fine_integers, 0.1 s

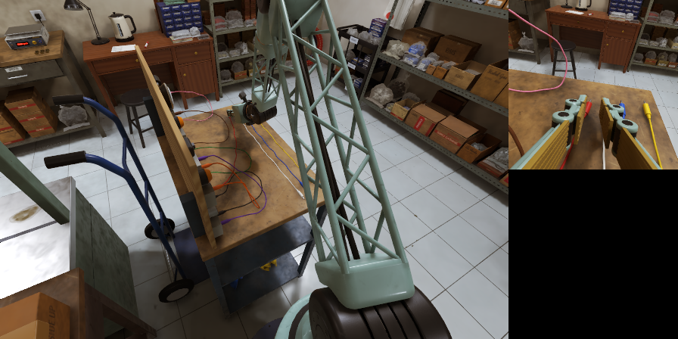R 1046 -215 898, 86 3 -50, 3 -100 0, 24. Camera 51 174 1585, 61 -31 -72, -46 -89 0
104636,-21521,89756,-27072,-396,-15570,2428

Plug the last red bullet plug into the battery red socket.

106038,-20325,87856,-27107,-256,-15693,2428
